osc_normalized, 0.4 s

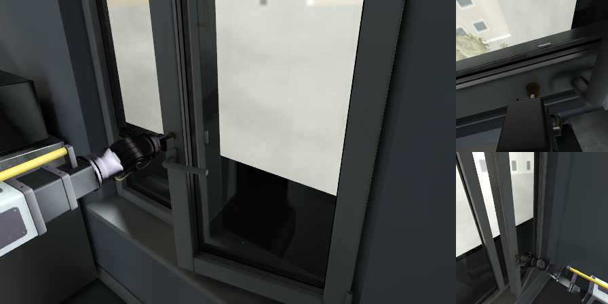R 797 -135 1175, 99 -7 -11, -11 -1 -99, 40. Camera 49 -619 1528, 84 35 -42, 38 -93 -2

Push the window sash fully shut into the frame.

[0.266, -0.028, -0.001, -0.030, -0.163, -0.174, -1.00]
